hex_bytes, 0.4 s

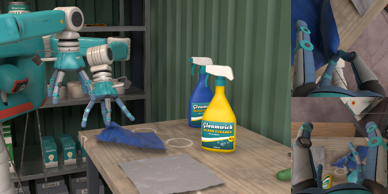R -215 203 994, 0 100 0, 38 0 92, 126, tips 0 -73 123, 72 0 123, 0 72 123, -72 0 123. L -122 306 1077, 12 94 -30, 33 -33 -89, 0, tips 0 2 123, 82 0 119, 0 -7 124, -75 0 121. Camera 1278, 0 21 98, 100 1 0

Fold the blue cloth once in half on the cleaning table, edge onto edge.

8008008008008008000008008008008008008008008008008008008007F65CD78A60B7FB7E9FFF800800800800800800800800800800800800
